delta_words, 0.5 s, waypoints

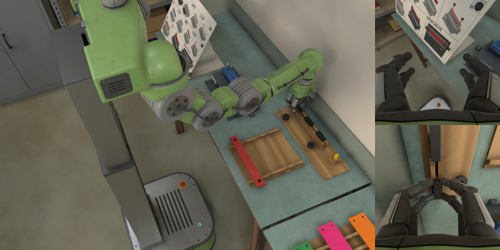R 372 1103 943, 0 100 0, -93 0 -36, 11, tips 18 -14 146, 18 13 146, -18 13 146, -18 -14 146. L -127 1044 1159, 25 62 75, 95 0 -32, 101, tips 18 59 146, 18 -58 147, -18 -58 146, -18 59 147. Base. Camera 1999, -6 78 62, 100 8 0

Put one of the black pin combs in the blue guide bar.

R left 1 up 30 away 2 close 11t500515493i500478489m500479489r500521489 L right 0 tipaway 0 open 1t500500500i500500500r500500500
